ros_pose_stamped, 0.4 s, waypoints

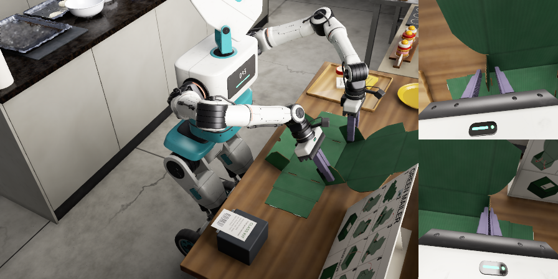R 564 -145 871, 57 3 -82, 6 -100 0, 2. L 554 101 876, 9 1 -100, 6 -100 0, 40. Base. Camera 833 -1143 1869, -47 61 -63, 83 55 -8
right_pose: {position: {x: 0.5645, y: -0.1450, z: 0.8711}, orientation: {x: -0.954, y: -0.027, z: -0.297, w: 0.009}}
right_gripper: {position: 0.0021}
left_pose: {position: {x: 0.5544, y: 0.1008, z: 0.8764}, orientation: {x: -0.999, y: -0.031, z: -0.045, w: 0.003}}
left_gripper: {position: 0.0401}
base: {forward: 0.0000, left: 0.0000, turn_left: 0.000}

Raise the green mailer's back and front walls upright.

right_pose: {position: {x: 0.5653, y: -0.1449, z: 0.8705}, orientation: {x: -0.954, y: -0.026, z: -0.299, w: 0.010}}
right_gripper: {position: 0.0000}
left_pose: {position: {x: 0.5544, y: 0.1011, z: 0.8740}, orientation: {x: -0.999, y: -0.031, z: -0.037, w: 0.004}}
left_gripper: {position: 0.0000}
